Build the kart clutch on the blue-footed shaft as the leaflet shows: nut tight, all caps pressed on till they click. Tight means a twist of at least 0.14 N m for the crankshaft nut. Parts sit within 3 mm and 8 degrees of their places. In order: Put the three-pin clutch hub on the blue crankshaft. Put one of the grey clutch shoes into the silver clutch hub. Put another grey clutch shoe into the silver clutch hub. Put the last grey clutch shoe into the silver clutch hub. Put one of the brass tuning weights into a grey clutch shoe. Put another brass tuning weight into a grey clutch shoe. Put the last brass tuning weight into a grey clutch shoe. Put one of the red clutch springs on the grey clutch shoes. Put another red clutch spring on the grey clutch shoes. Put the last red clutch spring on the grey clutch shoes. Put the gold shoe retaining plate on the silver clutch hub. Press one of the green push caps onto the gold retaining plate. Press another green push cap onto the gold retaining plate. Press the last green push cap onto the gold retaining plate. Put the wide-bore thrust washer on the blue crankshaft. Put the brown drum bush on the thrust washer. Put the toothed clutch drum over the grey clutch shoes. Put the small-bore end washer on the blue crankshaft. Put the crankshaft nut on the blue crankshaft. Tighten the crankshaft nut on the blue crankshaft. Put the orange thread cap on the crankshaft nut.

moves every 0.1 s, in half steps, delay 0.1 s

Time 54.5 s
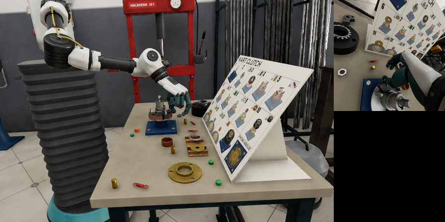C519 R508567441500600500590500457029t519526623i524571625m506571625r490540566l479539559e405504437

R508496499t485469498
R516480500t484469498
R512454502t486473497
R506424505497508500500t488478497
R503410515498520499500t496494499
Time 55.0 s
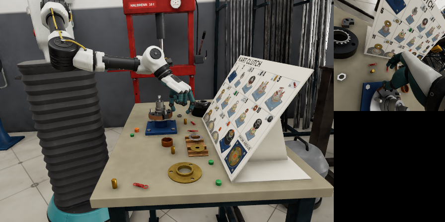C519 R511562441500600500590500456059t506501623i524575625m506575625r490540566l479539559e408503438

R510406540500528500500t508516502
R518412565500528500500t511521502
R521416586500524500500t509516501
R522420595500522500500
R520422591499522502500
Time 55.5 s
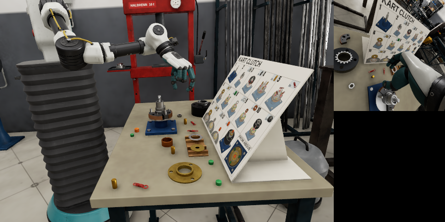C519 R515539456501600500578499438042t515517624i524575625m506575625r490540566l479539559e419512452

R517434579499522502500
R511448559499522502500t500501500
R504468535500522500500
R501482517500520500500
hold
